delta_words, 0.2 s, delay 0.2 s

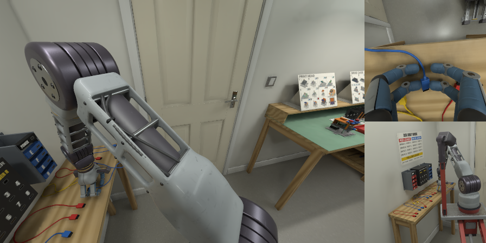R -409 594 366, -4 100 -1, 18 0 -98, 20, tips 18 -18 130, 18 18 131, -18 15 128, -18 -15 129. Base. Camera 1414, 0 51 86, 100 0 0

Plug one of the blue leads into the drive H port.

R right 1 down 2 away 1 tipleft 2t500500500i500500500m500502502r500498501
